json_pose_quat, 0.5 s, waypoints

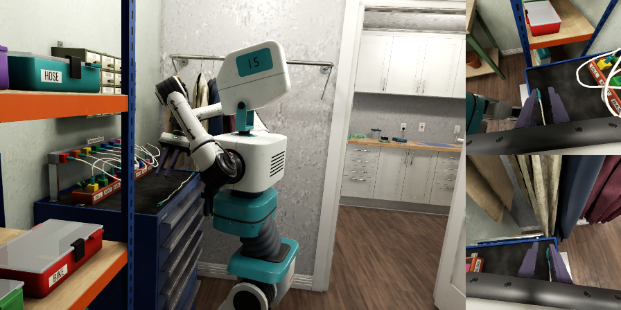R 483 -323 113, 20 -58 -79, -98 -9 -18, 25. L 353 105 119, -2 65 -76, 98 15 10, 25. Base. Camera -364 1088 427, 39 -90 -18, -91 -41 6
{"right": {"position": [0.483, -0.323, 0.113], "rotation": [0.145, 0.681, -0.658, 0.289], "gripper": 0.025}, "left": {"position": [0.353, 0.105, 0.119], "rotation": [0.229, -0.598, -0.723, -0.259], "gripper": 0.025}, "base": [0.000, 0.000, 0.000]}

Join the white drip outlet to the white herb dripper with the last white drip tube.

{"right": {"position": [0.476, -0.329, 0.050], "rotation": [0.228, 0.744, -0.547, 0.309]}, "left": {"position": [0.337, 0.134, 0.049], "rotation": [0.305, -0.551, -0.742, -0.230]}}
